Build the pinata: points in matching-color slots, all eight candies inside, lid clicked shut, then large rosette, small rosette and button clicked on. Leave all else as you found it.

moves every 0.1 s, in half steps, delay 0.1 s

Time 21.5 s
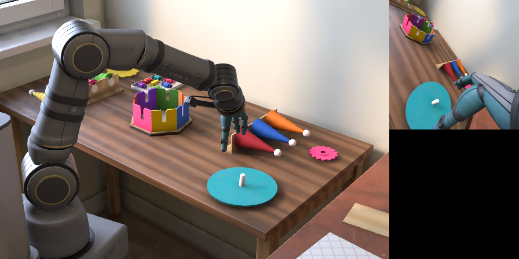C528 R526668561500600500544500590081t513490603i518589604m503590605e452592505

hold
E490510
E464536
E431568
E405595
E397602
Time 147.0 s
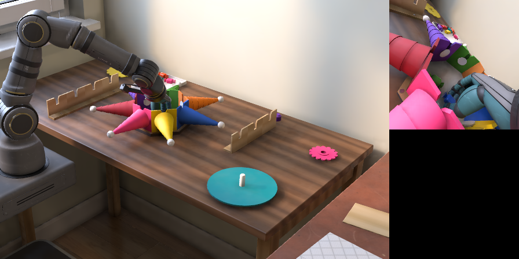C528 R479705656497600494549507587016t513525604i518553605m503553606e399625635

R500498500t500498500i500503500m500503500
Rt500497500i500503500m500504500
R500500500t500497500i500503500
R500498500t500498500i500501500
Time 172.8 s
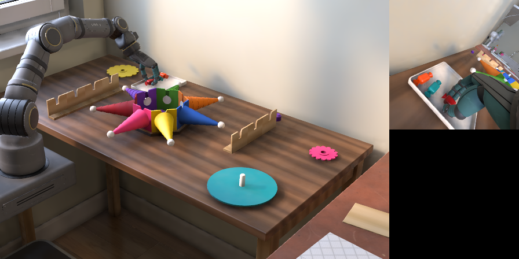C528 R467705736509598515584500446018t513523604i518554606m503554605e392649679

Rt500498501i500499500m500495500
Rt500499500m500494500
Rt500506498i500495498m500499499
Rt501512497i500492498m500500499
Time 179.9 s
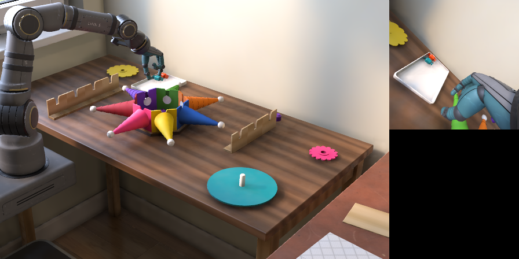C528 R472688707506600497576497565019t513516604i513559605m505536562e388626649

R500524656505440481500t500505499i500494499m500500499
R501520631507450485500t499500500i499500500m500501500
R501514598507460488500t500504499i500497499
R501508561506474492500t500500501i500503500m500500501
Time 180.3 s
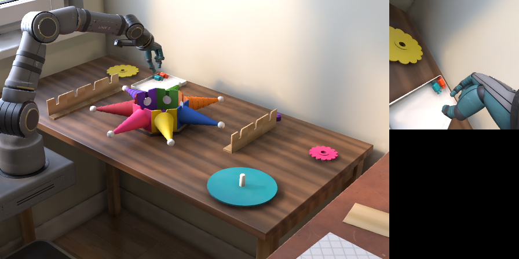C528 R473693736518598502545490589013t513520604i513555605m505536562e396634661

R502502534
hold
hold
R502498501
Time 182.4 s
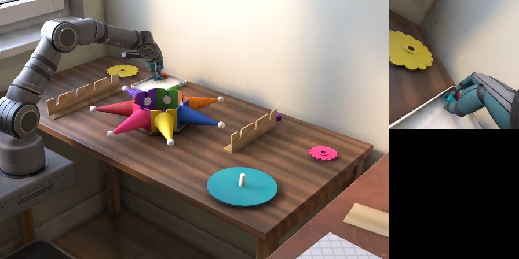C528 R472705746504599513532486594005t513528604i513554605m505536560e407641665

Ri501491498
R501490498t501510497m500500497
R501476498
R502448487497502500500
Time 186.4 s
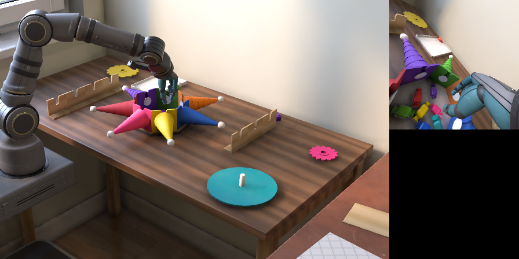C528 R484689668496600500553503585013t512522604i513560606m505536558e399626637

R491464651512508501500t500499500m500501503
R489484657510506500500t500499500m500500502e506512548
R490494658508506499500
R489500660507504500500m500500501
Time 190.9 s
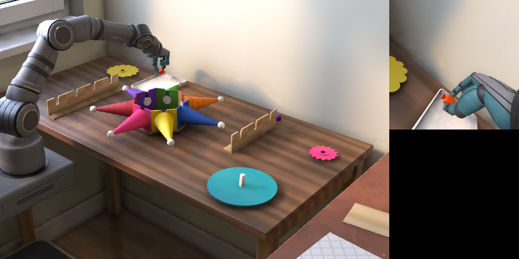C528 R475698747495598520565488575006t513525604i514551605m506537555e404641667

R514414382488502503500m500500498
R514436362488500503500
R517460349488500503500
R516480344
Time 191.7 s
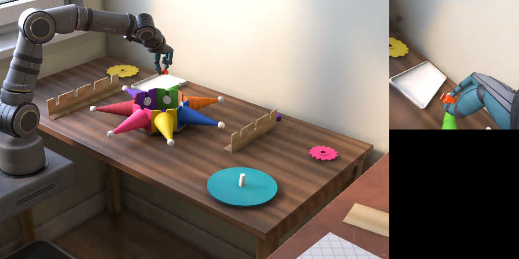C528 R479683702494599511566496575006t513525604i514551605m506537553e397627646

R517504339493500502500
R515508341492500501500t502511497m500501499
R516520347489500502500
R515538358486498502500
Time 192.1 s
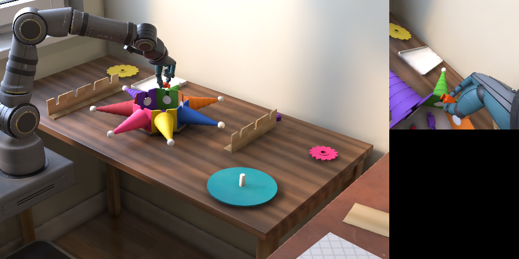C528 R482684676493600507566499575007t513525604i514551605m506537553e394625638

R511562383485500503500
R509582416486500505500
R506586449490500503500
R503574477
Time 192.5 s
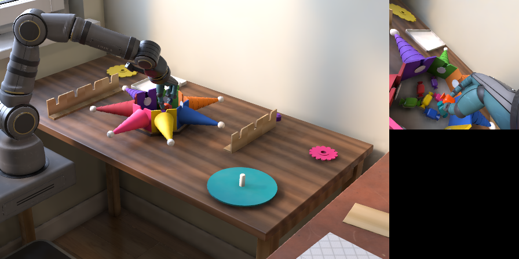C528 R483692659492600501566505575007t513525604i514551605m506538552e396625636

R502550491t501506499i500495499
Rt499500500i500499500
Rt500499500i500501500
Rt500498500i500501500
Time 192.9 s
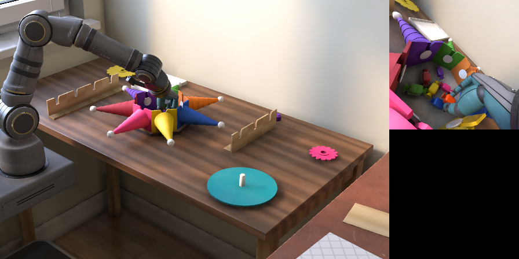C528 R484702655492600499565507575008t513525605i513552606m506538552e399626637

Rt500498500i500502500
Rt500497500i500503500
Rt500496500i500507500m500499504
Rt500498500i500508500m500498506
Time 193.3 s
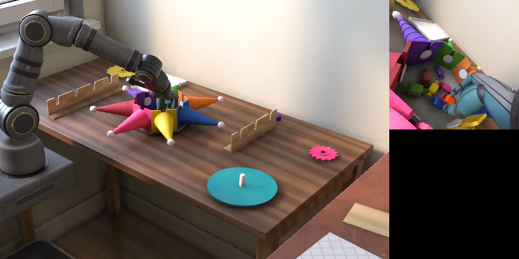C528 R484702655492600498565507575012t513521605i513553606m506538552e400626637

Ri499507500m500499507
Ri499505500m500500505
R502500501m500501504
hold
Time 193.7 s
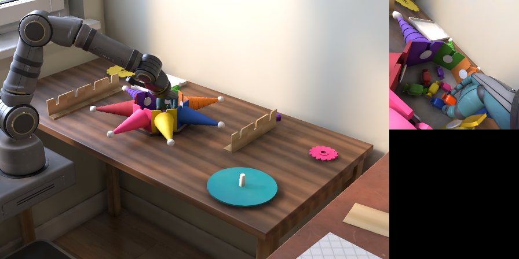C528 R483702656492600499565507575017t513520605i513561605m506536560e399626637

hold
R500490500i500499500
R500476500i500497500
R500448500
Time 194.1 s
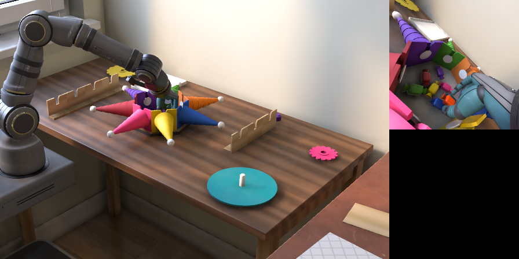C528 R484702656491600498565507575017t513520605i513562605m506537562e399626637

R502424501
R502408501
R502406501
R500420500
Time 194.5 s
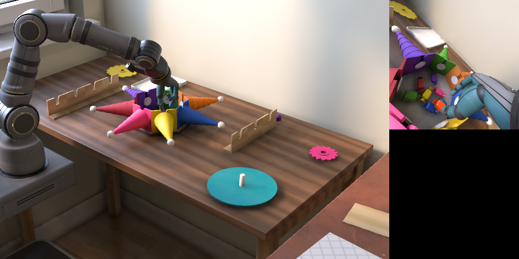C528 R484689656492600498566507575016t513520605i513559605m506537562e397625635

R500442500
R500468500
hold
hold
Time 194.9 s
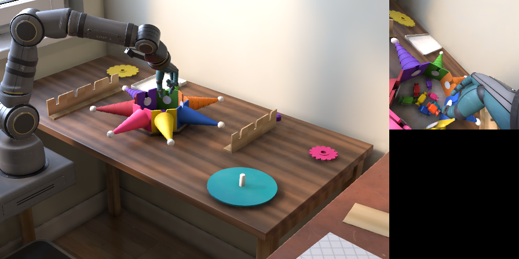C528 R483680656492600498566507575016t513520605i513559605m506537562e395624634

hold
B500499500
B500491500
B500476500
B500460500
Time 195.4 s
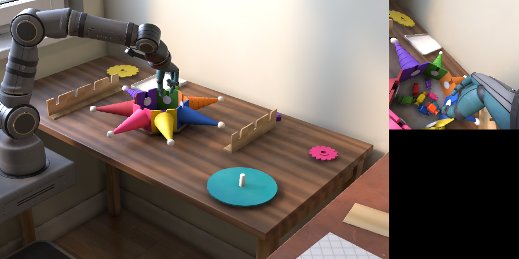C528 R484680655492600498565507575016t513520605i513559605m506537562e396624633

B500449500
B500445500
B501449500
B501459500
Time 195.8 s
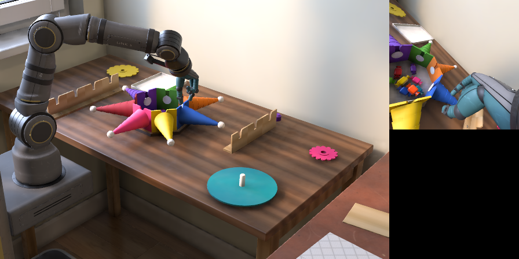C528 R500680641492600498566507575016t513520605i513559605m506537562e409624621

B500476500
hold
hold
hold
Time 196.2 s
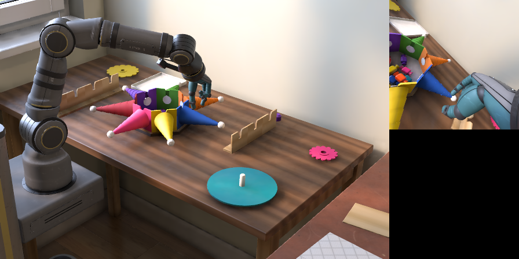C528 R507680636491600499565507575016t513520605i513559605m506537562e418624614

R503500500
hold
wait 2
Rt500497501i500504501m499500504
Rt499488502i501513502m499504520
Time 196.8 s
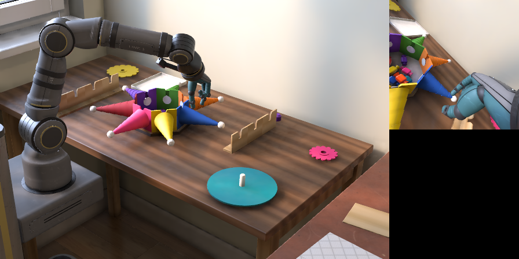C528 R507680636492600498565507575016t513520605i513559605m506537562e418624614

Rt500478500i504522500m498523537
Rt500475498i505524498m498543538
Rt500481497i505518497m499544523
Ri504509498m502532507
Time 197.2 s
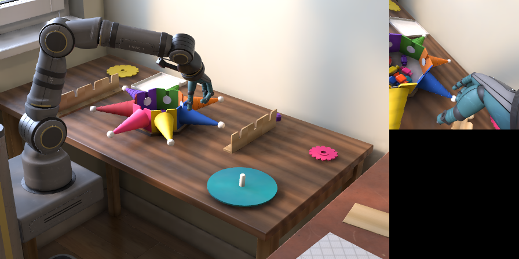C528 R507680636492600498565507575045t512505606i515576607m503547592e418624614

Rm503516500
hold
R501500498t500502501i501498501m501498499
R505502486500502500500t500508501i500492501m500491499
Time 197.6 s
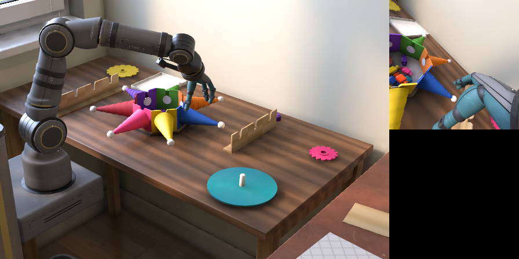C528 R507680636492600498565507575081t512490603i520589604m505588606e418624614

R513506467500504500500t500511501i500488501m500489500
R528512433500510497500t500511501i500488500m500488500
R541516400501514496500t501509500i500490499m500488500
R552522372501518496500i500489500m500488500
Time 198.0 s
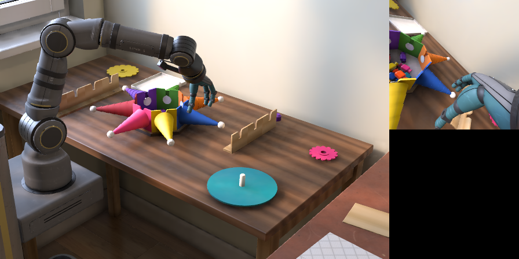C528 R508681631492600499567507574065t512500606i520577606m505577605e419625614

R559526354501522496500t500503498i500489500m500489500
R562528346499522494500t500507499i500495500m500495500
R563528342499524494500t500511500i500496500m500497500
R563526342499522494500t500504500m500498500
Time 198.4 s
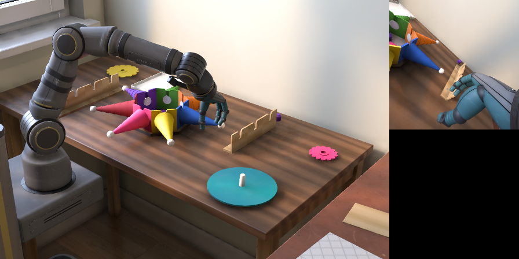C528 R516684613494600500574505567047t513506604i520566605m505565605e429628614

R563526342499522494500m500499500
R561526348498522493500t500503500i500499500
R556526357498522493500i500498500m500498500
R546522384499518494500t500502500i500499500m501500500
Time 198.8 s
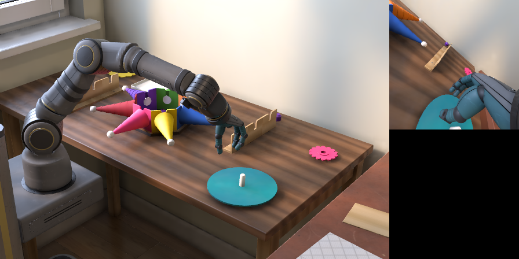C528 R527689584497600500583503556038t513512604i520563605m505563605e443636607

R534516413499514494500t500502500i500499500m500499500
R522510449i500501500m500501500
R513504472
hold
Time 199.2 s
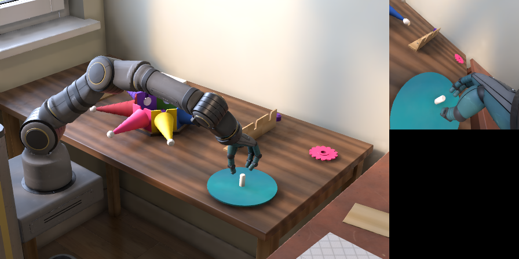C528 R533692568499600500587501549034t513515605i520562605m506562605e450644598

hold
hold
hold
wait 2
R499510512
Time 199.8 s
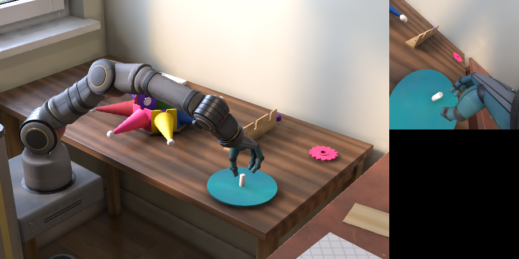C528 R534692566500600500587500549034t513516605i520563605m506563605e451645597

R497520523
R498538529
R499550527t500503500i500497500m500497500
R501554518t500505500i500495500m500495500e507504518
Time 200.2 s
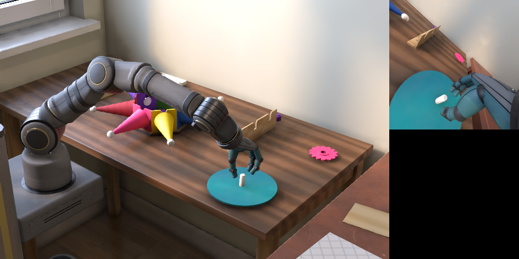C528 R534696569500600500587500549034t513516605i520563605m506563605e450644599

R500548510i500495500m500495500
R499532504t500505500i500495500m500495500
Rt500504500i500495500m500495500
Rt499504500i500495500m500495500
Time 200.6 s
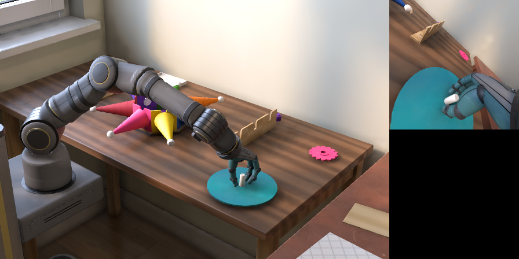C528 R534703570500600500587500549023t513521605i520557605m505556605e451645601

Rt499504500i500495500m500495500
Rt500504500i500495500m500495500
Rt500505500i500494500m500495500
Rt500505500i500494500m500495500
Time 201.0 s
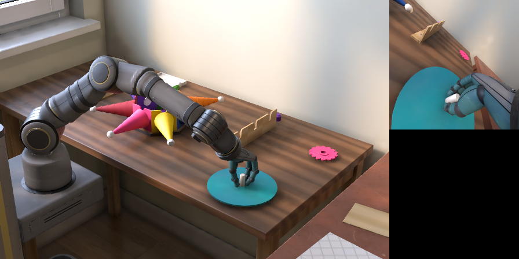C528 R534704570500600500587500549012t513526605i520551606m506550605e451645602

Rt500505500i500494500m500494500
Rt500504499i500498499m500498499
Rt501510496i499496497m499496497
Rt502517494i498494497m499494496
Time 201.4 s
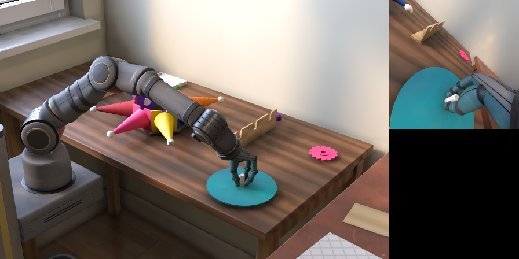C528 R534704570500600500587500549008t513527605i520547606m506548606e451645602

Rt502517493i498492497m499492496
hold
Rt501515494
R502492501i498491497
R500482500t501515495
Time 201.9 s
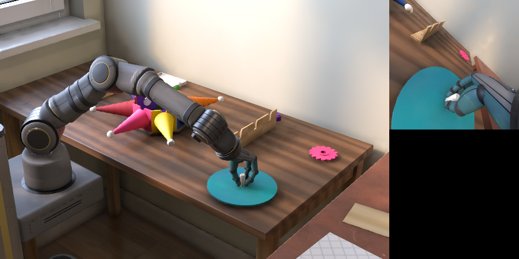C528 R534704570500600500587500549006t513529604i520548605m505548605e451645602

R497462508500498500500
R489442522500494500500
R474424548500488500500
R453416578500482500500
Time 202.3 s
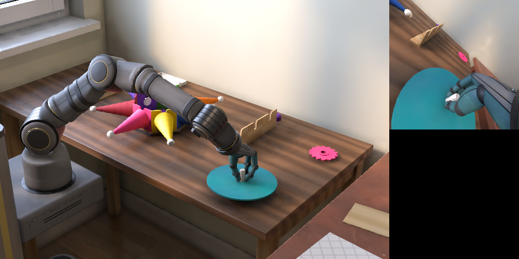C528 R534699571500600500587500549006t513529604i520547606m505548605e450643602

R437424606500480500500
R426440624500480500500
R420458635499482502500
R416474640500484503500
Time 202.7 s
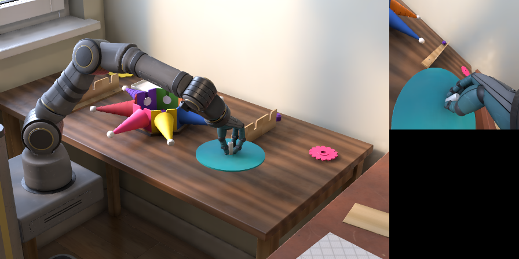C528 R525687586501600500582499558006t513529604i520547606m505548605e438633608

R414482643500486503500
R414488643502488501500
R414488643502488501500
R415488644502488501500
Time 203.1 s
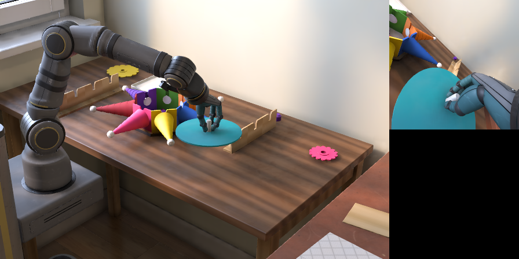C528 R513683606500600500577500563006t513529604i520547606m505548605e419624610

R417488643502488501500
R417486643500488500500
R415486641500488500500
R415486641500488500500
